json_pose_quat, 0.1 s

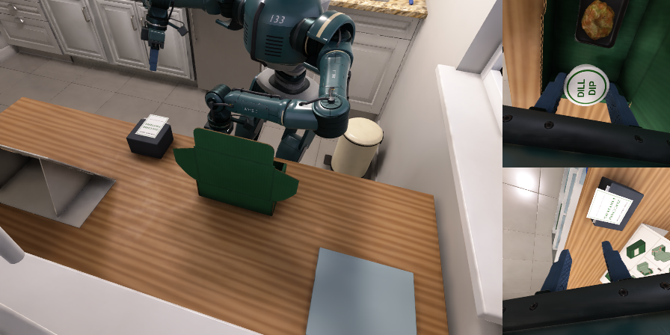R 404 -238 1056, 34 0 -94, 46 87 17, 45. L 433 136 909, 9 4 -100, 89 45 10, 56. Base. Camera 852 670 1621, -48 -45 -75, -71 70 3
{"right": {"position": [0.404, -0.238, 1.056], "rotation": [0.169, 0.251, 0.952, 0.043], "gripper": 0.045}, "left": {"position": [0.433, 0.136, 0.909], "rotation": [0.025, 0.523, 0.851, 0.041], "gripper": 0.056}, "base": [0.000, 0.000, 0.000]}

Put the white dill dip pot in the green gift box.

{"left": {"position": [0.438, 0.133, 0.875], "rotation": [0.025, 0.524, 0.851, 0.041], "gripper": 0.053}}
